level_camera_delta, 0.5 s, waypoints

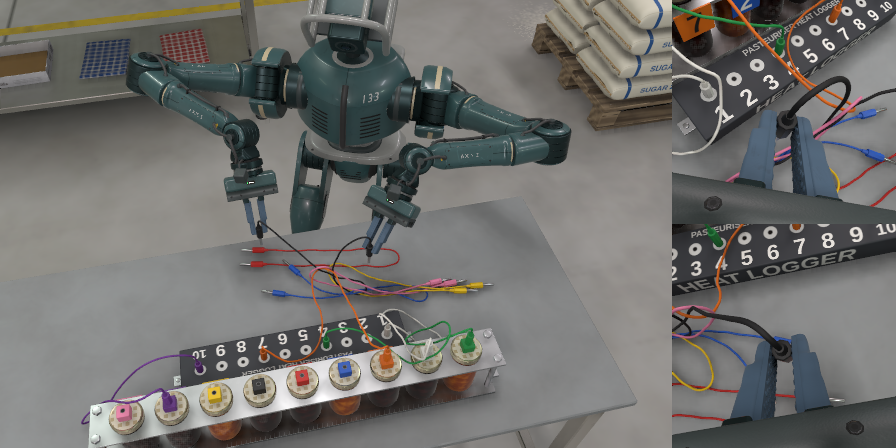R -178 1023 864, 14 80 -58, -97 0 -25, 14. L 72 1023 812, -43 70 -56, -80 -1 60, 13. Base. Camera 2050, 0 76 65, 100 1 0

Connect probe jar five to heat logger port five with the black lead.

R500500500500500500486 L500500500500500500487 B515449589
